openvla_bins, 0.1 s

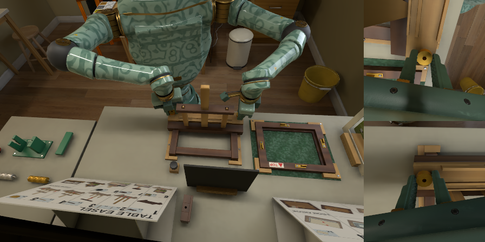R -42 -40 828, 14 47 87, 98 -19 -6, 27. L 233 -28 790, 4 45 89, 17 -88 44, 24. Base. Camera 1584, -8 -58 -81

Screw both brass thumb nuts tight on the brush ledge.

129 128 128 122 109 95 93 127 128 128 127 109 93 90 128 128 128
